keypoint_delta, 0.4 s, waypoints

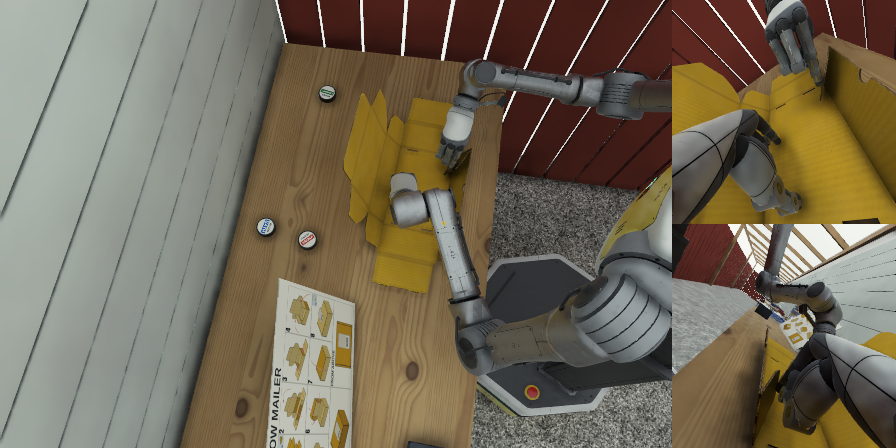R 210 1334 630, -17 90 -39, -35 -43 -83, 0, tips 22 48 87, 18 53 135, 7 47 80, -10 43 72. L 91 1371 545, -1 100 -1, 4 -1 -100, 53, tips 11 -6 134, 13 -105 134, 7 -47 79, -11 -43 70. Base. Camera 1388, -7 94 33, 100 7 0

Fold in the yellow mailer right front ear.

R502503496507500497509500496t500500500i500501500m500500500r500500500 L501514497502498492503502501t499504500i503505501m500500500r500500500 B500500500
